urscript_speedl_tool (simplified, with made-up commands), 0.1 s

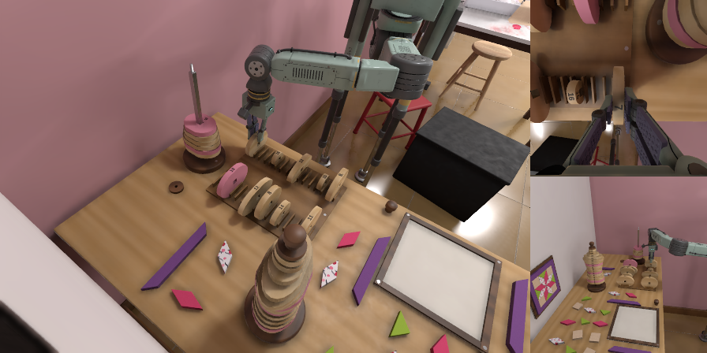R 8 619 705, 0 100 0, -82 0 57, 15. Base. Camera 695, 4 76 65, 100 -6 0

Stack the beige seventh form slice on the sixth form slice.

speedl(in_tool([0.000, 0.001, -0.024, 0.00, 0.00, 0.00]), a=5)
rq_move(237)
set_base([0.000, 0.000, 0.00])
